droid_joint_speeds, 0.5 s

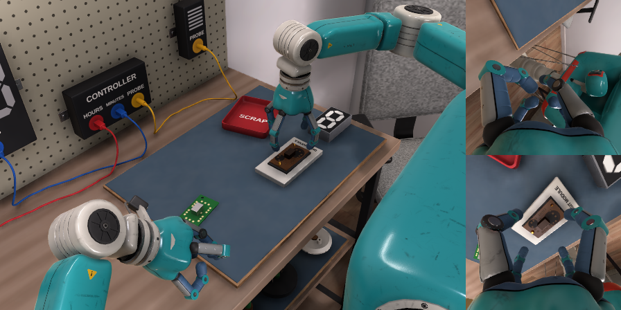R joints 71 56 -55 112 -92 98 74, 433 -212 88, 0 1 -100, -100 9 0, 83, tips 0 -48 123, 48 0 123, 0 49 123, -49 0 123. L joints 48 61 -31 118 -60 81 -9, 340 160 137, -32 -67 -67, 44 -73 52, 6, tips 0 0 123, 20 0 91, 0 -19 91, -20 0 91. Torso joints 356. Base. Camera 44 481 696, 48 -60 -64, -80 -60 -3

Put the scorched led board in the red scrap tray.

[-0.10, -0.03, -0.07, 0.00, -0.12, -0.09, -0.03, 0.66, 0.000, 0.023, 0.000, -0.029, 0.000, 0.000, 0.000, -0.029, 0.000, 0.029, 0.000, 0.000, 0.00, 0.00, 0.00, 0.00, 0.00, 0.00, 0.00, 0.95, 0.000, 0.000, 0.000, 0.000, 0.000, 0.000, 0.000, 0.000, 0.000, 0.000, 0.000, 0.000, 0.000, 0.000, 0.000, 0.000]
